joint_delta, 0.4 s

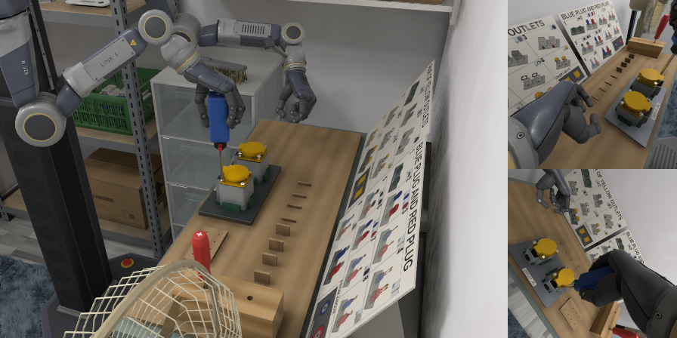R joints -14 10 -21 110 -13 -84 6, 435 -33 251, 8 -17 -98, 92 40 1, 37, tips 21 21 125, 20 73 126, 3 73 126, -13 73 121, -27 67 109. L joints 30 31 -18 54 56 -81 -45, 522 207 143, -27 -42 -87, -84 54 0, 6, tips 18 -32 107, 18 -62 108, 6 -44 74, -10 -40 66, -22 -39 59. Torso joints 767. Base. Camera 817 -887 743, -28 78 -55, 95 33 -1

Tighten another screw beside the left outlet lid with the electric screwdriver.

R513493505510534514442485t497514497i500491498m500496499r500498499l500500500 L500500500499500501499499t500500500i500500500m500500500r500500500l500500500 B500500500
